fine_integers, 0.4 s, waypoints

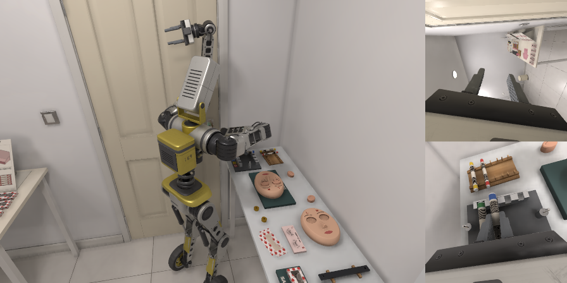R 448 -24 63, 55 -40 -73, -59 -81 0, 16. L 128 241 785, -81 57 -15, -6 -33 -94, 50. Base. Camera -660 -871 960, 60 62 -51, 71 -71 -3
44804,-2350,6293,25981,-8446,10173,1603,12828,24110,78508,-17161,-5729,9225,5009,0,0,0

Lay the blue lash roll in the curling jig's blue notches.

44886,-2327,3842,25983,-8440,10170,1336,12843,24113,78506,-17158,-5728,9227,5009,-1,-1,4
